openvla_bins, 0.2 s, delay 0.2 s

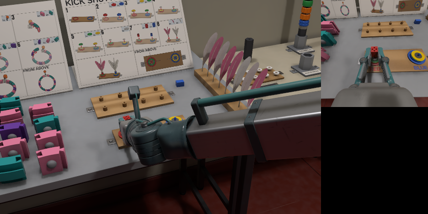R -85 40 938, -29 -14 95, 94 -19 26, 16. Base. Camera 585, -3 -85 -53

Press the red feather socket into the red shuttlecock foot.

128 133 131 128 128 128 0 128 128 128
